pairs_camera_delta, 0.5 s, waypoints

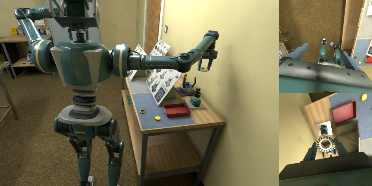R 432 -165 1071, -4 87 50, -99 2 -10, 55. L -440 -383 1173, -3 87 50, 100 7 -5, 110. Base. Camera 684, 3 -87 -50

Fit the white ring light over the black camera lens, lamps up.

R: position x=+14 y=+115 z=+63 rotation rx=+0.3 ry=-4.2 rz=-2.7 grip=-7 | L: position x=+0 y=+0 z=+0 | base forward=+0 left=+0 turn_left=+0.0
